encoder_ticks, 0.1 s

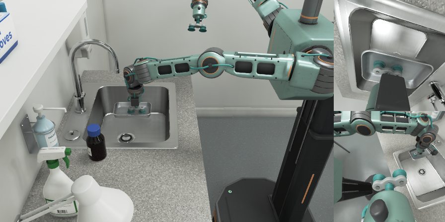R joints 142 56 60 124 34 -35 99, 442 -143 380, 11 70 -71, 99 -13 2, 40. L joints 93 -19 -12 26 -31 -65 137, 700 30 75, -1 2 -100, 100 0 -1, 0. Torso joints 792. Camera 584 1135 861, -1 -82 -58, -100 1 1
3663,2684,2732,3458,2435,1653,3172,40,3106,1836,1907,2340,1695,1311,3603,0,792

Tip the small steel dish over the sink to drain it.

3663,2685,2732,3459,2435,1654,3172,40,3120,1827,1883,2368,1682,1356,3615,0,792
